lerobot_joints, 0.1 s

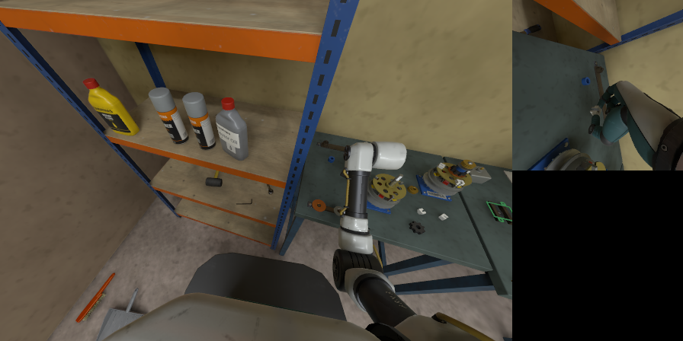R joints 25 7 102 2 -82 -34, 561 -307 83, 17 -42 -89, 90 43 -2, 6, tips 18 31 107, 18 61 108, 7 44 65, -10 41 57, -21 40 52. Torso joints 360. Base. Head 9 51. Camera 81 8 604, 60 10 -79, 15 -99 -1
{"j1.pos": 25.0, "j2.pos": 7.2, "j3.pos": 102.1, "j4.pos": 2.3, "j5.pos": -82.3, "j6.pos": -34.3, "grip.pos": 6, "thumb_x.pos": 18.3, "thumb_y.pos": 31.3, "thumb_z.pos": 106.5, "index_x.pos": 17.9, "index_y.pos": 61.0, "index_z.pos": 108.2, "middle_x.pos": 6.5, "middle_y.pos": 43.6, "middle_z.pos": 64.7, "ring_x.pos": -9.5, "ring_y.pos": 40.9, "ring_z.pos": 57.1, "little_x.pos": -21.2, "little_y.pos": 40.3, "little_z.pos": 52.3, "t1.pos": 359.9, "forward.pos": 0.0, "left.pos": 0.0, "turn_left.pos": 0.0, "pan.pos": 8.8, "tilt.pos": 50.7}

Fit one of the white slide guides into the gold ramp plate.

{"j1.pos": 26.9, "j2.pos": 5.1, "j3.pos": 103.7, "j4.pos": -10.5, "j5.pos": -88.4, "j6.pos": -21.6, "grip.pos": 0, "thumb_x.pos": 18.6, "thumb_y.pos": 37.2, "thumb_z.pos": 103.4, "index_x.pos": 19.0, "index_y.pos": 53.2, "index_z.pos": 104.6, "middle_x.pos": 6.5, "middle_y.pos": 44.6, "middle_z.pos": 62.8, "ring_x.pos": -9.6, "ring_y.pos": 41.2, "ring_z.pos": 56.5, "little_x.pos": -21.3, "little_y.pos": 41.4, "little_z.pos": 51.0, "t1.pos": 360.0, "forward.pos": 0.0, "left.pos": -0.1, "turn_left.pos": 0.0, "pan.pos": 8.8, "tilt.pos": 50.7}
